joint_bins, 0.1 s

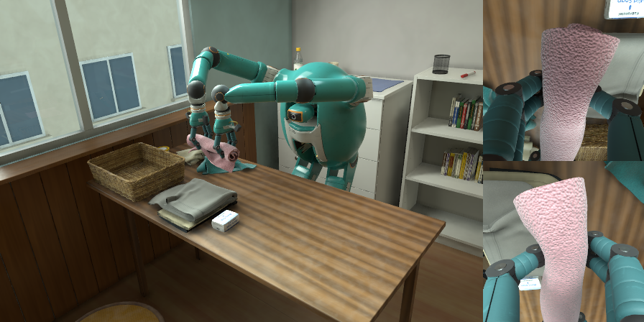R joints 131 59 -115 83 120 -72 -141, 566 -209 972, 1 0 -100, -100 -1 -1, 17, tips 0 -18 145, 12 16 146, -12 16 146. L joints 121 19 -85 49 -74 89 55, 572 -61 972, 0 0 -100, 100 0 0, 13, tips 0 19 145, 12 -10 146, -12 -12 147. Torso joints 435. Base. Camera 1561 968 1557, -66 -63 -40, -67 74 -6

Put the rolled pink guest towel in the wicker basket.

128 128 128 129 128 128 128 4 128 128 128 128 128 128 128 128 128 128 128 128 129 128 128 128 0 128 128 128 128 128 128 128 128 128 128 130 113 128
